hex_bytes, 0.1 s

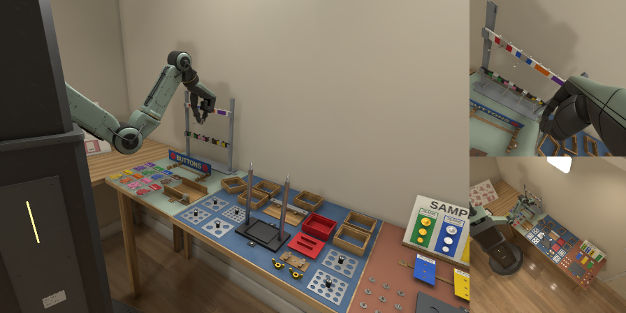R -134 262 1120, -1 100 -2, 70 2 72, 0, tips 19 43 148, 22 69 150, 8 54 76, -14 51 67. Base. Camera 552, 2 36 93, 100 -4 0

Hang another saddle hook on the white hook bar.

87F8E475F800800800FFF800800800800800800800800800800800800800800800
